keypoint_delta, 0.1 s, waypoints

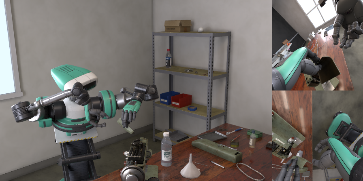R -173 504 1436, 89 43 13, -44 89 9, 30, tips 15 24 124, 24 69 125, 6 69 125, -10 40 66, -22 39 60. L -64 520 1402, -16 97 -17, 41 22 88, 0, tips 15 -38 124, 23 -51 125, 6 -51 124, -10 -43 56, -22 -42 51. Camera 794, -1 23 97, 100 2 0

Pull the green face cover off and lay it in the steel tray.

R450485506497506501500498501t500500500i500499500m499499500r500501499l500500500 L548497547505500499506500498t502483493i498509496m500507495r500501500l500500500
